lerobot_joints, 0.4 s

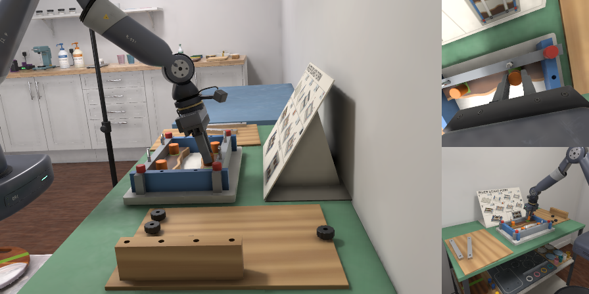R joints -17 47 82 -7 37 21, 582 145 79, 25 0 -97, 1 -100 0, 26. Torso joints 509. Base. Camera 736 -790 379, -12 95 -28, 99 11 -7
{"j1.pos": -17.1, "j2.pos": 47.3, "j3.pos": 82.1, "j4.pos": -6.5, "j5.pos": 37.0, "j6.pos": 21.3, "grip.pos": 24, "t1.pos": 508.6, "forward.pos": 0.0, "left.pos": 0.0, "turn_left.pos": 0.0}

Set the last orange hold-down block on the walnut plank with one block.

{"j1.pos": -17.1, "j2.pos": 48.6, "j3.pos": 82.8, "j4.pos": -6.7, "j5.pos": 34.6, "j6.pos": 21.6, "grip.pos": 0, "t1.pos": 508.6, "forward.pos": 0.0, "left.pos": 0.2, "turn_left.pos": 0.0}
